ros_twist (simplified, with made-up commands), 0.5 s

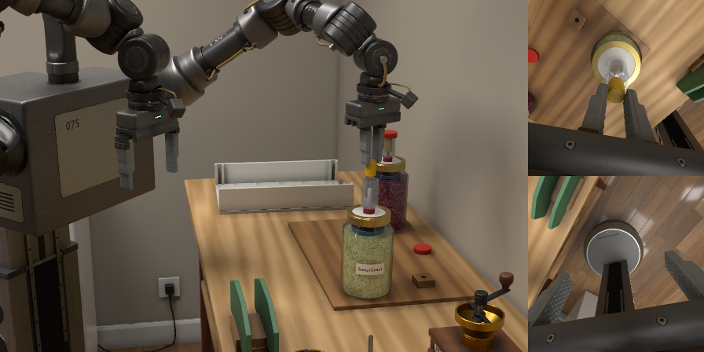R 371 -110 347, 0 0 -100, 0 -100 0, 110. L 604 308 311, 0 0 -100, -38 -93 0, 20. Base. Camera 1270 -1117 764, -52 80 -30, 84 55 0

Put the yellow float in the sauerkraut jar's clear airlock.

right_twist: {linear: {x: 0.000, y: 0.000, z: 0.000}, angular: {x: 0.00, y: 0.00, z: 0.00}}
right_gripper: {position: 0.110}
left_twist: {linear: {x: 0.002, y: -0.001, z: -0.055}, angular: {x: 0.00, y: 0.00, z: 0.00}}
left_gripper: {position: 0.017}
cmd_vel: {linear: {x: 0.000, y: 0.000}, angular: {z: 0.000}}
